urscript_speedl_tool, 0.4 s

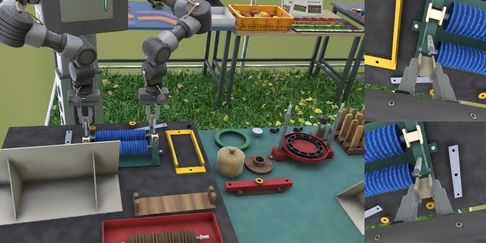R -315 806 1231, -1 100 0, -99 -1 -17, 24. L -60 806 1276, 0 100 1, -98 0 -18, 24. Base. Camera 957, 4 54 84, 100 -7 0

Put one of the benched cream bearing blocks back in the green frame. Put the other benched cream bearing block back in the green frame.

speedl(in_tool([0.001, 0.003, 0.011, 0.00, 0.00, 0.00]), a=5) # right
rq_move(255) # right
speedl(in_tool([0.001, 0.002, 0.011, 0.00, 0.00, 0.00]), a=5) # left
rq_move(255) # left
set_base([0.000, 0.000, 0.000])
